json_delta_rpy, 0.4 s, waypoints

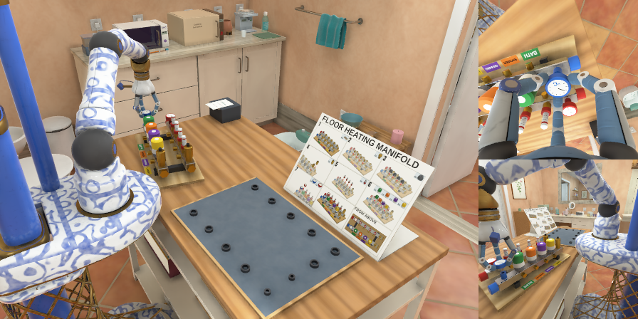R 373 492 137, -2 1 -100, 86 50 -1, 36, tips 0 -26 146, 22 13 146, -24 13 146. Base. Camera -97 -944 801, 47 71 -52, 84 -54 1

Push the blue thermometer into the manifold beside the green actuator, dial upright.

{"arm": {"position": {"x": -0.1, "y": -0.5, "z": -15.4}, "rotation": {"roll": 0.1, "pitch": 0.0, "yaw": 0.1}, "grip": 0.15, "thumb": {"thumb_x": 0.0, "thumb_y": 13.0, "thumb_z": -5.1}, "index": {"index_x": -13.4, "index_y": -7.9, "index_z": -5.9}, "middle": {"middle_x": 15.8, "middle_y": -10.8, "middle_z": -7.4}}, "base": {"forward": 0.0, "left": 0.2, "turn_left": 0.0}}
